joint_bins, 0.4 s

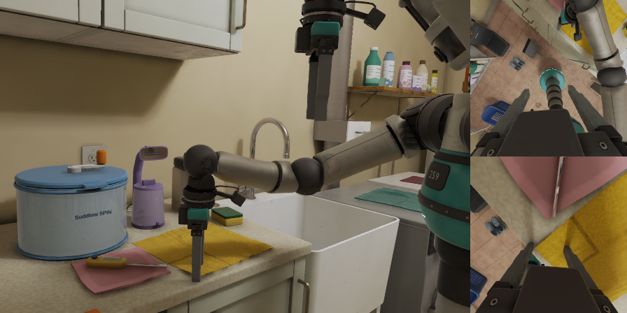R joints 57 10 -45 63 42 -104 30, 507 -83 13, 0 -1 -100, 7 -100 1, 62. L joints 129 26 -88 101 -52 101 -100, 301 26 349, 0 0 -100, 0 -100 0, 80. Torso joints 295. Camera 402 639 352, 5 -99 -13, -100 -5 4

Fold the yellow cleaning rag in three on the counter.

128 129 128 127 128 128 127 168 128 128 128 128 128 128 128 255 128
